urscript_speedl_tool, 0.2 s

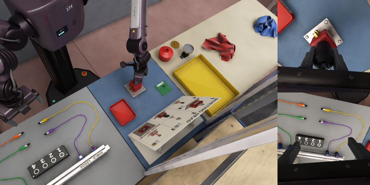R -329 761 256, 0 100 0, 60 0 80, 110. L 117 955 538, 0 100 0, 8 0 100, 37. Base. Camera 1061, 12 90 43, 99 -13 0

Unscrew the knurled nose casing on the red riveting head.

speedl(in_tool([0.000, 0.000, 0.000, 0.00, 0.00, 0.00]), a=5) # right
rq_move(0) # right
speedl(in_tool([-0.002, 0.001, -0.002, 0.00, 0.00, -2.18]), a=5) # left
rq_move(255) # left
set_base([0.000, 0.000, 0.00])
